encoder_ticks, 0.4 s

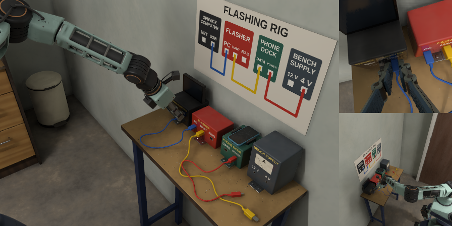R joints -54 74 -61 93 -74 -40 -60, 696 161 55, 54 9 -84, 15 -99 -1, 15. Torso joints 390. Camera 244 -634 745, 38 71 -60, 88 -47 0
1434,2890,1352,3104,1208,1594,1362,15,390

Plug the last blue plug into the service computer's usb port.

1444,2898,1355,3081,1209,1600,1370,0,390
